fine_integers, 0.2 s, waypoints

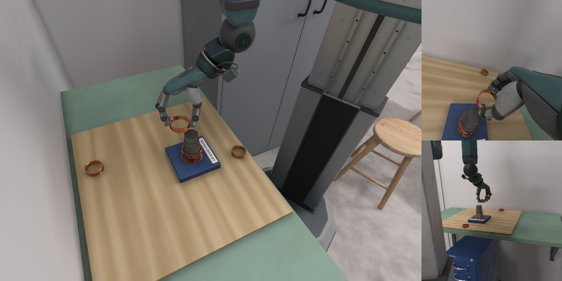R 459 -252 152, 25 12 -96, 58 -81 5, 45, tips 15 16 125, 21 76 126, 4 75 125. Base. Camera 762 80 560, -54 -42 -73, -63 78 2
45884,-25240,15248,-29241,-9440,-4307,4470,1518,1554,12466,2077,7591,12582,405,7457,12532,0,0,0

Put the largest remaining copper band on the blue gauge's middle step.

45085,-22972,14835,-29033,-9926,-4099,2974,1524,2122,12426,2050,7237,12548,417,7277,12447,-15,0,0
